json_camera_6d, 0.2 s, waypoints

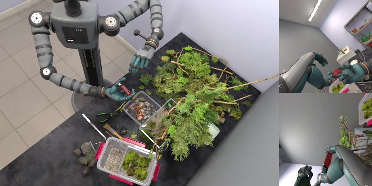R -55 -34 1043, 71 -59 -39, 55 81 -21, 67, tips 15 7 124, 24 99 125, 6 79 125, -10 42 61, -21 40 55. L -22 -103 1027, -32 90 29, 34 -17 92, 46, tips 15 -16 124, 24 -77 125, 7 -78 125, -10 -40 66, -21 -39 60. Camera 2042, 8 -47 -88
{"right": {"position": [-0.055, -0.034, 1.043], "rotation": [-0.442, 0.065, -0.895, 0.552, 0.806, -0.214], "gripper": 0.067, "thumb": [0.015, 0.007, 0.124], "index": [0.024, 0.099, 0.125], "middle": [0.006, 0.079, 0.125], "ring": [-0.010, 0.042, 0.061], "little": [-0.021, 0.040, 0.055]}, "left": {"position": [-0.022, -0.103, 1.027], "rotation": [-0.884, -0.394, 0.253, 0.341, -0.171, 0.924], "gripper": 0.046, "thumb": [0.015, -0.016, 0.124], "index": [0.024, -0.077, 0.125], "middle": [0.007, -0.078, 0.125], "ring": [-0.010, -0.040, 0.066], "little": [-0.021, -0.039, 0.060]}}

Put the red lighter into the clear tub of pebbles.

{"right": {"position": [-0.039, -0.042, 1.049], "rotation": [-0.442, 0.148, -0.885, 0.580, 0.799, -0.157], "gripper": 0.052, "thumb": [0.015, 0.011, 0.125], "index": [0.025, 0.099, 0.126], "middle": [0.006, 0.076, 0.125], "ring": [-0.010, 0.042, 0.060], "little": [-0.021, 0.040, 0.055]}, "left": {"position": [-0.022, -0.103, 1.027], "rotation": [-0.883, -0.395, 0.255, 0.342, -0.168, 0.924], "gripper": 0.046, "thumb": [0.015, -0.016, 0.124], "index": [0.024, -0.077, 0.125], "middle": [0.007, -0.078, 0.125], "ring": [-0.010, -0.041, 0.066], "little": [-0.022, -0.040, 0.059]}}
